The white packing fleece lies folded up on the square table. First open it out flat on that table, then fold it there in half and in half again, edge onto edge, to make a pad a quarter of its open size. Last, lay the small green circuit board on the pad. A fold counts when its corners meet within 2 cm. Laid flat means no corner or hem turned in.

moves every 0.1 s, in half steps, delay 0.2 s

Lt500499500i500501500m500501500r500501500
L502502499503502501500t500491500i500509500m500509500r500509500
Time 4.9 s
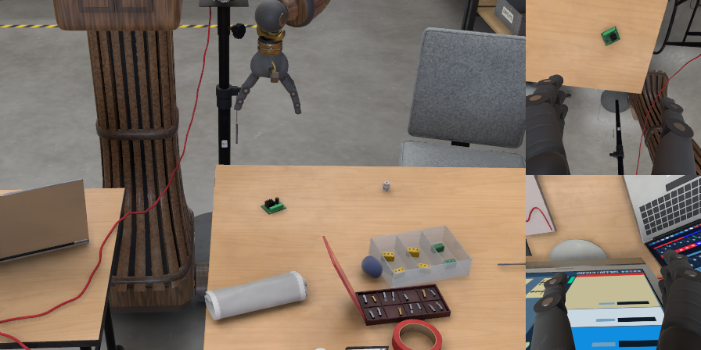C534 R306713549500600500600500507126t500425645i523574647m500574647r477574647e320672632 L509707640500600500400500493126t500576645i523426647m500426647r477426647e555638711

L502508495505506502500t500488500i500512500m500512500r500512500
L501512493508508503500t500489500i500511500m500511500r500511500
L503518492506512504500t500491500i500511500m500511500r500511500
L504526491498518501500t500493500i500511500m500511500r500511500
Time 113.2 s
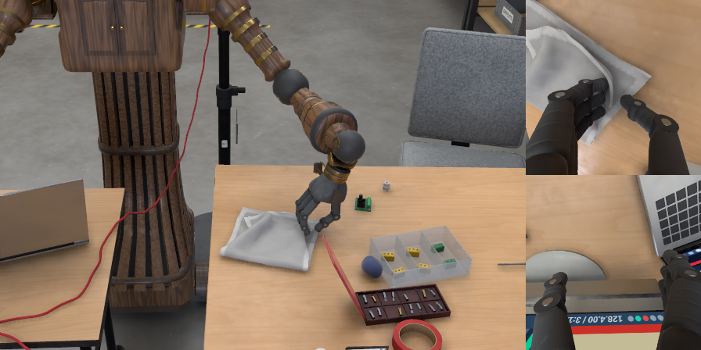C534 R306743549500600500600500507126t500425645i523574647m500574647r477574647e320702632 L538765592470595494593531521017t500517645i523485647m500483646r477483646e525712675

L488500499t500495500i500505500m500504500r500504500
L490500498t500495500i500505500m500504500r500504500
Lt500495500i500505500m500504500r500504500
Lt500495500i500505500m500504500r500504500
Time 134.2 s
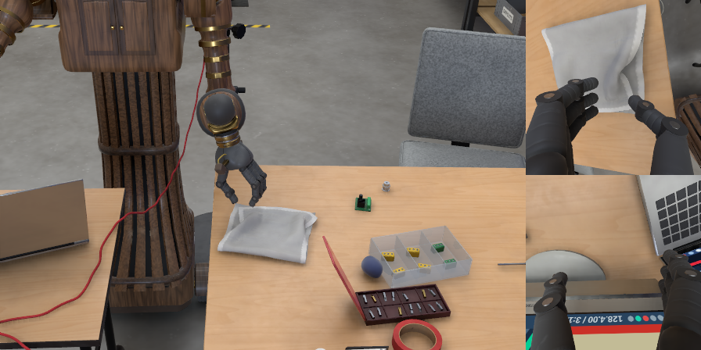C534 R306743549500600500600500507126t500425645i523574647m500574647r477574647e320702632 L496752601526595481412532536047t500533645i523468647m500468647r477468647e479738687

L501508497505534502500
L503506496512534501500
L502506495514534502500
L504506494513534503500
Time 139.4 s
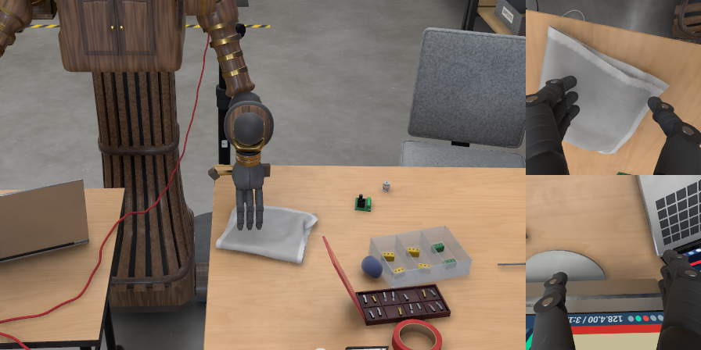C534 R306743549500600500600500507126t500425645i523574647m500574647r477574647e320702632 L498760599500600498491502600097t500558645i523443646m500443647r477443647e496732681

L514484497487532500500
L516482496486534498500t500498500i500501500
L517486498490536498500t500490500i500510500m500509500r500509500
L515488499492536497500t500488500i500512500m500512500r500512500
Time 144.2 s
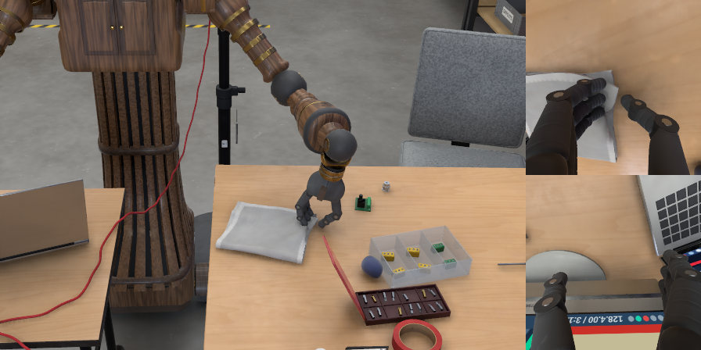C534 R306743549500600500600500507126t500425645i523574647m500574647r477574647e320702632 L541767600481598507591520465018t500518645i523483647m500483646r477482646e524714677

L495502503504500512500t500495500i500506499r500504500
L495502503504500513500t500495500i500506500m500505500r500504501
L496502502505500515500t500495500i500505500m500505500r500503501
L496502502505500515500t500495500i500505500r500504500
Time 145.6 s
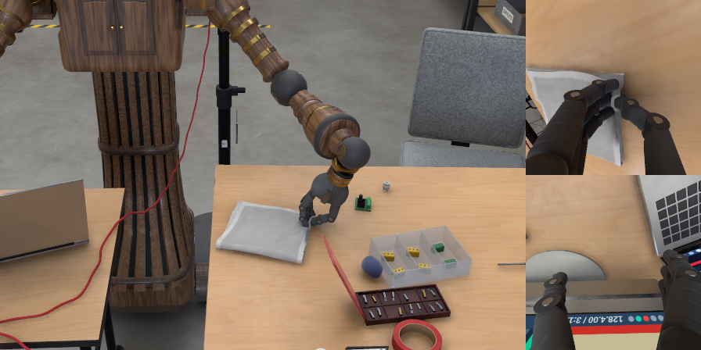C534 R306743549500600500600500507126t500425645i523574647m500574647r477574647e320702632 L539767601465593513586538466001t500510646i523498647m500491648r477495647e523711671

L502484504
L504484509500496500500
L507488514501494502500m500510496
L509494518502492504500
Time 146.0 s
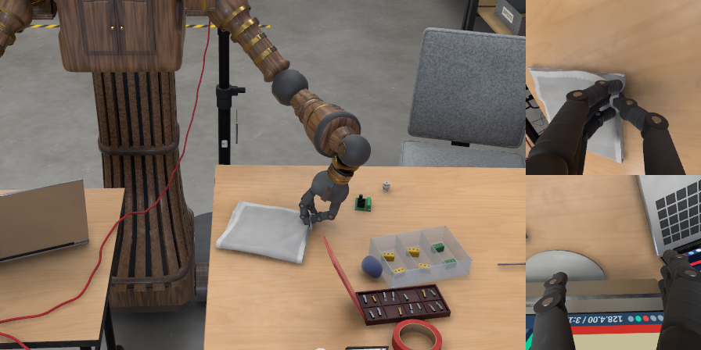C534 R306743549500600500600500507126t500425645i523574647m500574647r477574647e320702632 L539764601465593513587537467000t500508645i523503645m500490649r477498645e525710672

L512498519502490504500
L512500519502488504500
L509502518502490504500
L506502513
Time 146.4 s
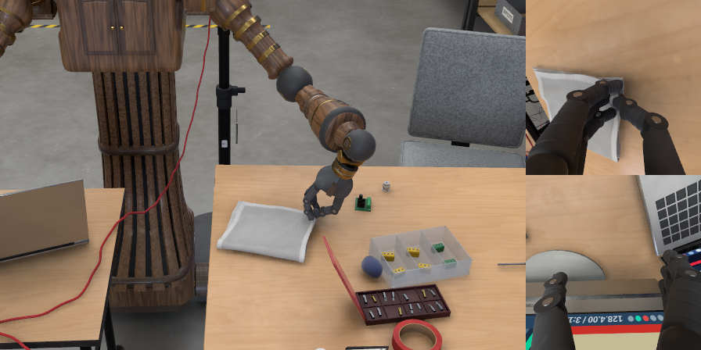C534 R306743549500600500600500507126t500425645i523574647m500574647r477574647e320702632 L541764605462592512588540474000t500508645i523503645m500490649r477499645e528710677

hold
hold
hold
L499502503496496493500
L498504505496492487500t500491496m500510496
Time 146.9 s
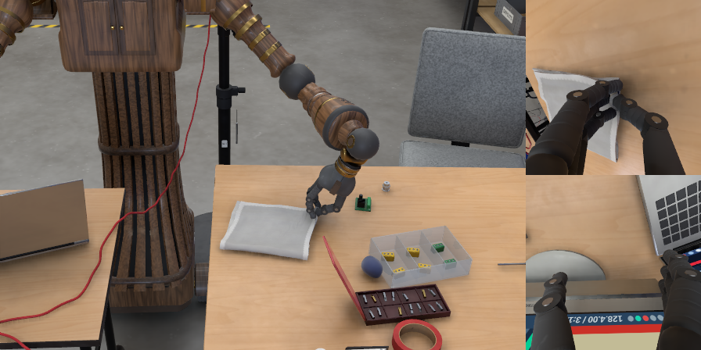C534 R306743549500600500600500507126t500425645i523574647m500574647r477574647e320702632 L542764607461591511588541476000t500508645i523503645m500490649r477499645e529709678

L498504505496490482500t500498498i500493501m500503497r500494501
L497504504496492484500t500512500i500482502m500491498r500482502
L499504503497494490500t500521500i500477501m500484498r500475501
L504502500t500523500i500475501m500482499r500480501
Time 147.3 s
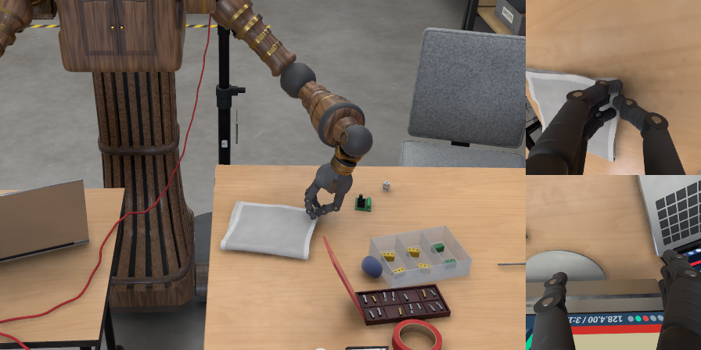C534 R306743549500600500600500507126t500425645i523574647m500574647r477574647e320702632 L542765607470595506593531481001t500508645i523500645m500489648r477497645e530711685

L506498499t500515500m500488500r500486500
L504494500
L503478501497500495500r500497500
L500460500495500489500i500498500
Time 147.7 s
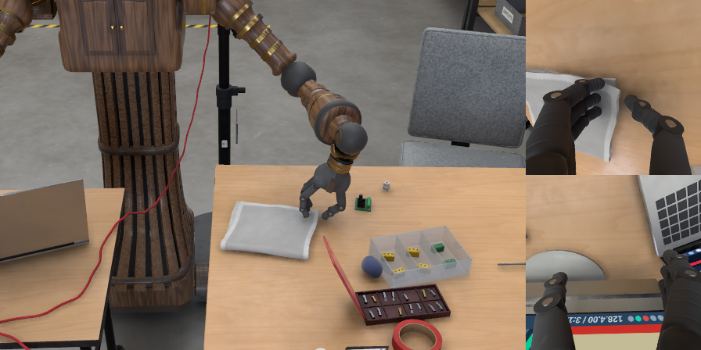C534 R306743549500600500600500507126t500425645i523574647m500574647r477574647e320702632 L543765607472596505594528482038t500528645i523475647m500473647r477474647e531711686

L488452499493500486500
L470456497491498487500
L445468494492498488500
L426484490494498492500
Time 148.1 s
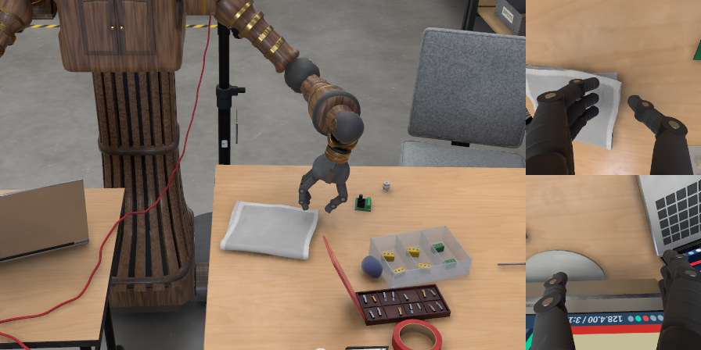C534 R306743549500600500600500507126t500425645i523574647m500574647r477574647e320702632 L541757607481598501596519481040t500529645i523472647m500472647r477472647e534709691

L414492489493498495500
L411494488493498495500
L411492488493498495500
L411492488493498495500
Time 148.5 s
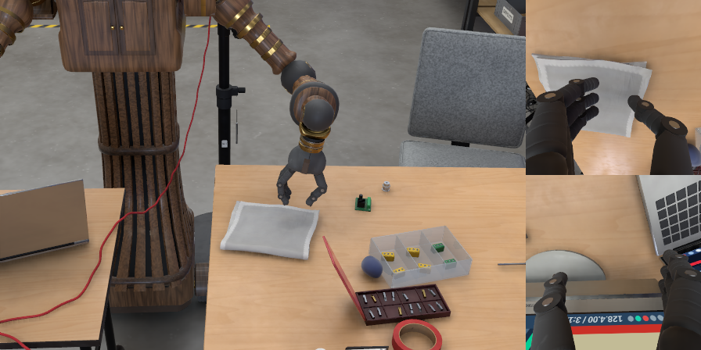C534 R306743549500600500600500507126t500425645i523574647m500574647r477574647e320702632 L525754605487599495598512482040t500530645i523472647m500472647r477472647e527716691

L416494488495498494500
L420494488495498494500
L435494490494498496500
L454496494496498497500
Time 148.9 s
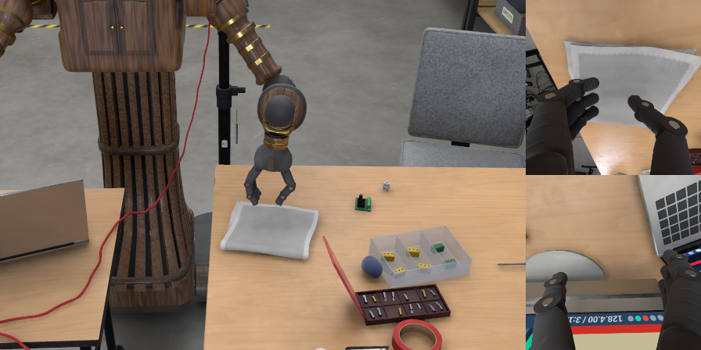C534 R306743549500600500600500507126t500425645i523574647m500574647r477574647e320702632 L506752602492599490598506483040t500530645i523472647m500472647r477472647e511727687

L477498498
hold
hold
hold
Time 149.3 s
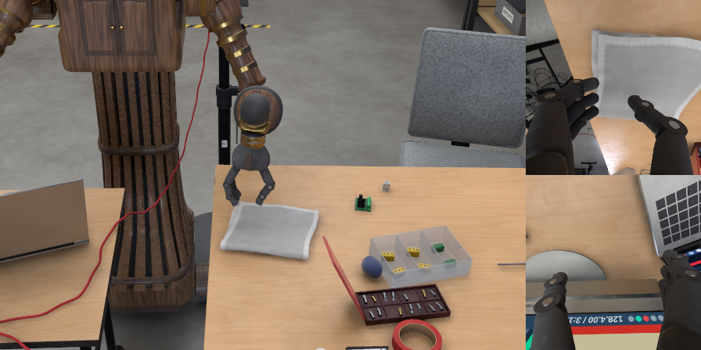C534 R306743549500600500600500507126t500425645i523574647m500574647r477574647e320702632 L498751601494599487599504484040t500530645i523472647m500472647r477472647e504730686

L487516502501500493500t500498500i500501500m500501500r500501500
L474534502502500486500t500494499i500503500m500503500r500503500
L468542503504498482500t500498500i500501500m500501500r500501500
L468542503504498482500t500494498i500504499m500503499r500503499
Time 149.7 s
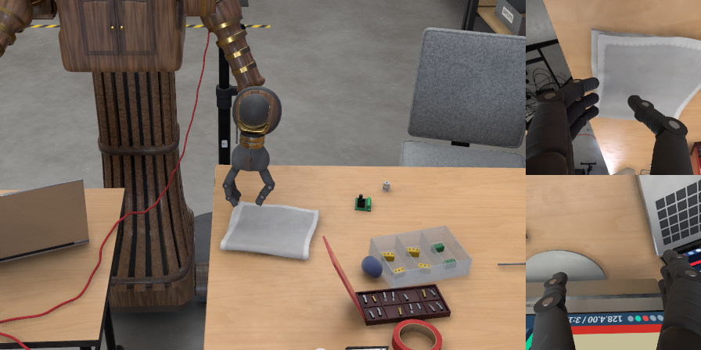C534 R306743549500600500600500507126t500425645i523574647m500574647r477574647e320702632 L496754601498599488599500484039t500529645i523472647m500472647r477473647e497733686

L477538503504500485500t500501500i500501500m500501500r500500501
L488532504504500489500m500500501r500500501
L494528501505500493500i500499500m500499500r500499500
L496526500504500496500t500502501i500499500
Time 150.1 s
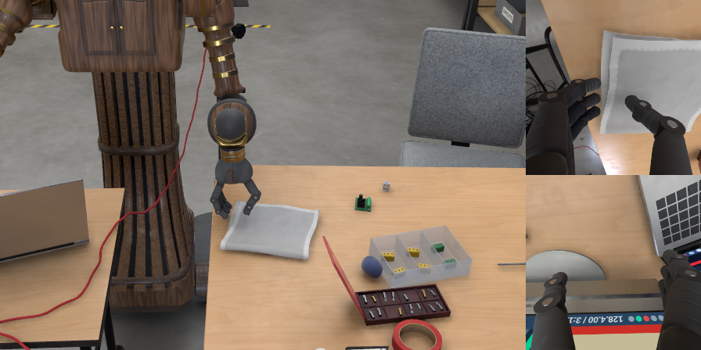C534 R306743549500600500600500507126t500425645i523574647m500574647r477574647e320702632 L491763601509599491598489485033t500525644i523475646m500475646r477474647e482738686

L496516500
hold
Lt500495500i500503501m500504500r500504500
hold
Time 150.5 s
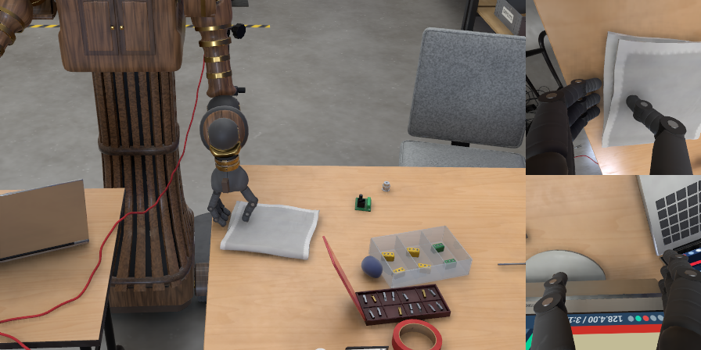C534 R306743549500600500600500507126t500425645i523574647m500574647r477574647e320702632 L490767601512599494598487485036t500528645i523476645m500474646r477474646e479738686

Lr500504500
L503504501t500495500i500503501m500504500r500504500
Lt500495500i500503501m500504501r500504501
Lt500495500i500504500r500504500
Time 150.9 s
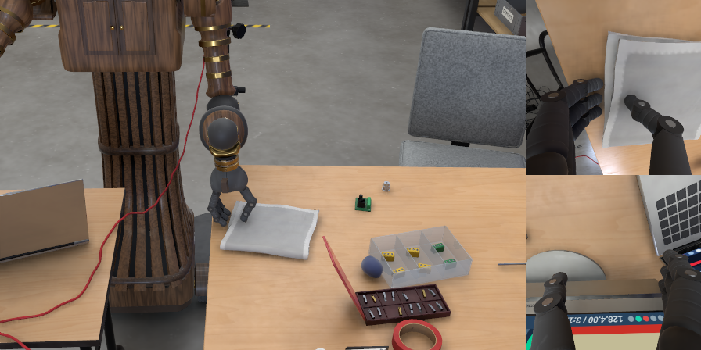C534 R306743549500600500600500507126t500425645i523574647m500574647r477574647e320702632 L490767601512599494598487485028t500524645i523478646m500478646r477478646e479738686

Lt500495500m500504500r500505500
Lt500495500i500504501m500506500r500506500
Lt500495500
Lt500494500i500503501m500505500r500505500
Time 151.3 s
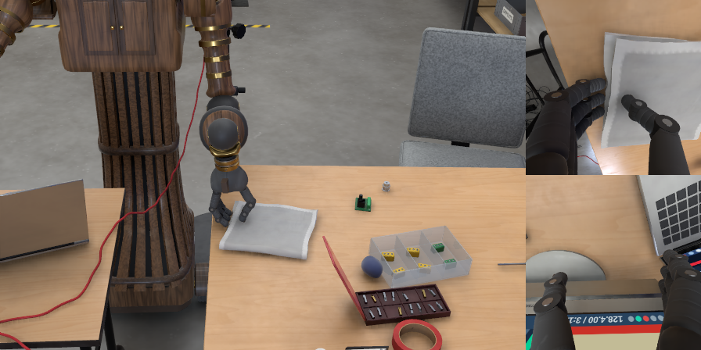C534 R306743549500600500600500507126t500425645i523574647m500574647r477574647e320702632 L490767601512599494598487485020t500520645i523481646m500482647r477482647e479738686

Lt500494500i500504501m500506500r500506500
Lt500494500i500505500m500506500r500506500
Lt500494500i500505500m500506500r500506500
Lt500493499i500505500m500506499r500506499
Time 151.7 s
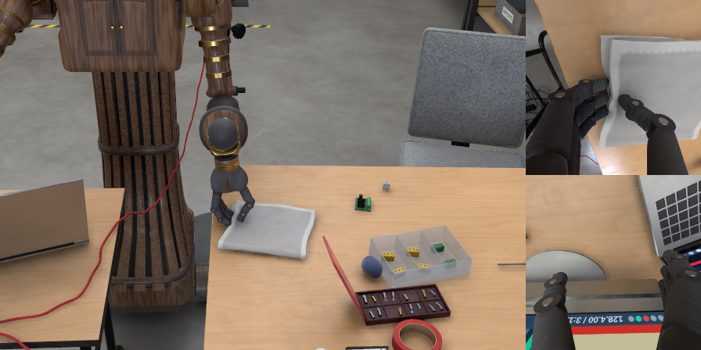C534 R306743549500600500600500507126t500425645i523574647m500574647r477574647e320702632 L490767601512599494598487485010t500515646i523485647m500488647r477488647e479738686

Lt500498499i500505500m500507499r500506499
Li500505500m500507499r500506500
Li500506500m500507499r500505500
Li500506500m500508499r500505500
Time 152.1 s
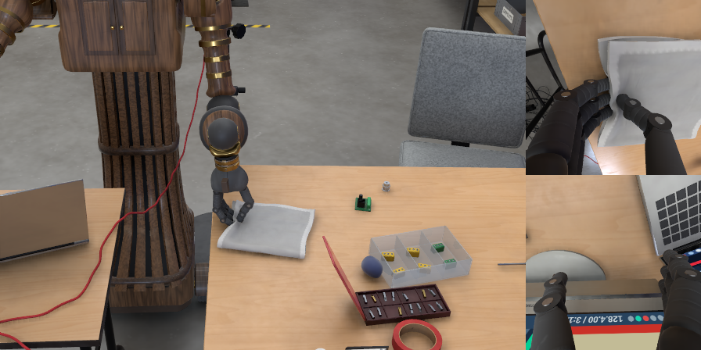C534 R306743549500600500600500507126t500425645i523574647m500574647r477574647e320702632 L490767601512599493598487485005t500514646i523490647m500491648r477495647e479738686

Li500506500
Li500506499
Lt500493498i500503499m500505498r500503499
Lt500489496i500504498m500507497r500505498
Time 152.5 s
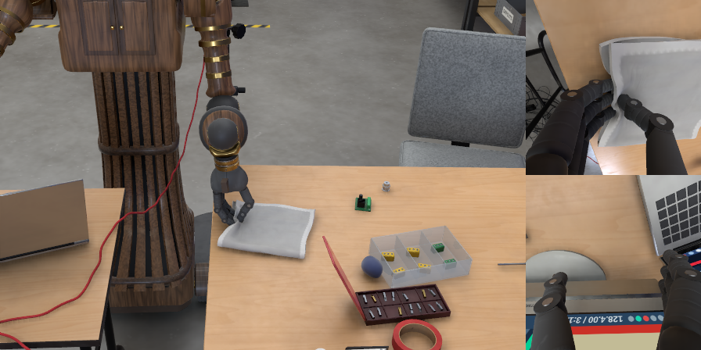C534 R306743549500600500600500507126t500425645i523574647m500574647r477574647e320702632 L490767601512599493598487485003t500515646i523496647m500494648r477499647e478738686

Lt500485494i500504497m500509495r500506497
hold
hold
Lm500510496
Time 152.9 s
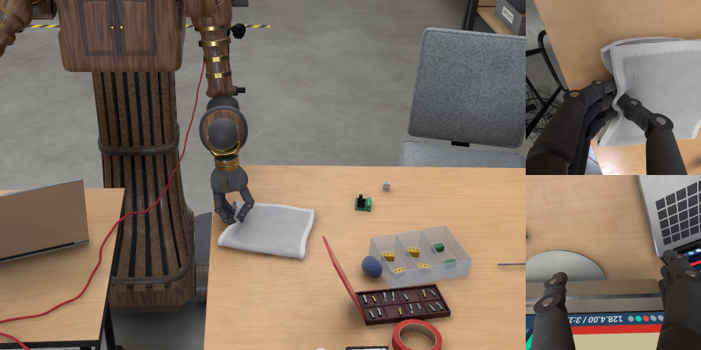C534 R306743549500600500600500507126t500425645i523574647m500574647r477574647e320702632 L490767601512599493598487485002t500514646i523499646m500494648r477502646e479738686

hold
hold
L503496501502500508500
L504488500500500518500
L509480500499500525500t500488495
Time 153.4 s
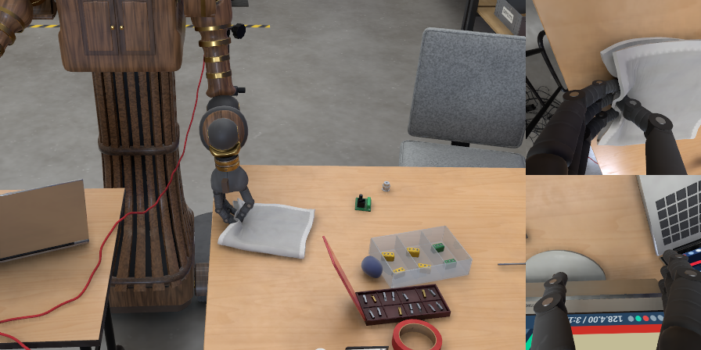C534 R306743549500600500600500507126t500425645i523574647m500574647r477574647e320702632 L490767601511599494598489485002t500512645i523500645m500493648r477503645e480738686

L513472498500500531500
L519464497500502531500
L523460497501502529500
L523462497504500525500
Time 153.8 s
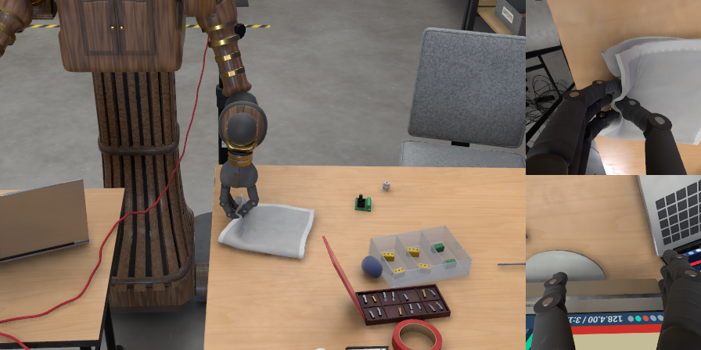C534 R306743549500600500600500507126t500425645i523574647m500574647r477574647e320702632 L492761601490599494598509484001t500511645i523500645m500492649r477504645e497733685

L521468496503500519500
L513480498501500511500
hold
hold
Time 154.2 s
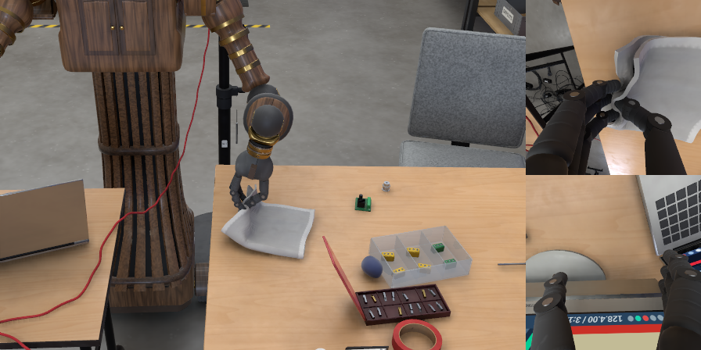C534 R306743549500600500600500507126t500425645i523574647m500574647r477574647e320702632 L496754600476597495596523484001t500511645i523500645m500492649r477504645e509728684

hold
hold
hold
hold
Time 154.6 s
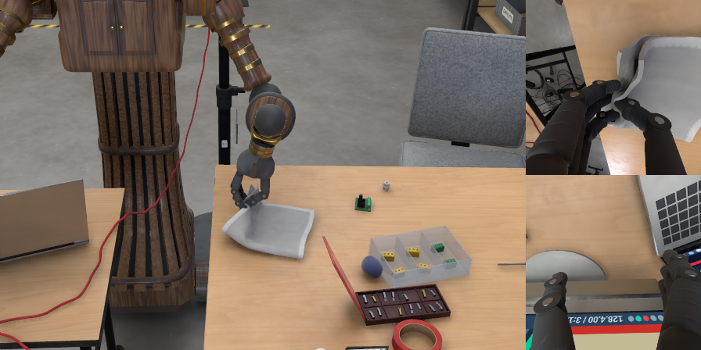C534 R306743549500600500600500507126t500425645i523574647m500574647r477574647e320702632 L496754600476597495596523484001t500511645i523500645m500492649r477504645e509727684

hold
L519490497501500502500
L540482496501500506500
L555480493501502506500
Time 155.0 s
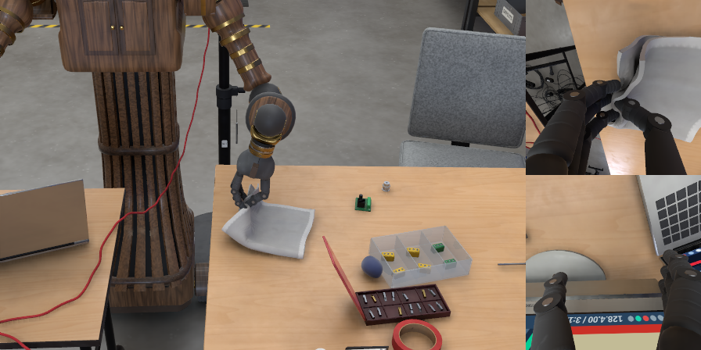C534 R306743549500600500600500507126t500425645i523574647m500574647r477574647e320702632 L498754600475597495596524484001t500511645i523500645m500492649r477504645e510727684

L558484491
L557492489502500499500
L555504490502500495500
L552512492501500488500
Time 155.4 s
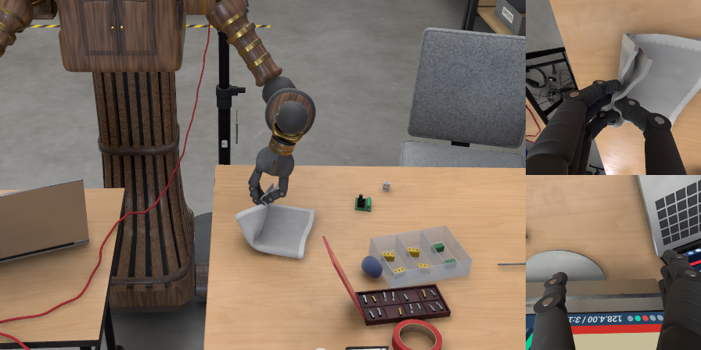C534 R306743549500600500600500507126t500425645i523574647m500574647r477574647e320702632 L510751598473596497595526484001t500511645i523500644m500492649r477504645e519720682

L547518495501498484500
L540522496500498482500
L533524495502500481500
L527526496502500481500
